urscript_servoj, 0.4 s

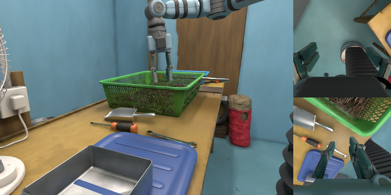R joints -5 84 88 -91 90 101, 279 -522 179, -10 8 -99, -97 23 11, 39. L joints 66 0 45 0 -111 0, 552 212 199, 0 0 -100, 0 -100 0, 120. Torso joints 320. Camera 571 84 269, -34 -91 -24, -93 36 -1
servoj([-0.0918, 1.4642, 1.5322, -1.5957, 1.5736, 1.7628]) # right
rq_move(173) # right
servoj([1.1457, -0.0009, 0.7839, -0.0019, -1.9296, -0.0004]) # left
rq_move(0) # left
set_torso([0.320])

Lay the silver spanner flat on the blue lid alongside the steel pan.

servoj([-0.0013, 1.3049, 1.7076, -1.7603, 1.6619, 1.6462]) # right
servoj([1.1432, -0.0004, 0.7812, -0.0009, -1.9246, -0.0005]) # left
set_torso([0.322])
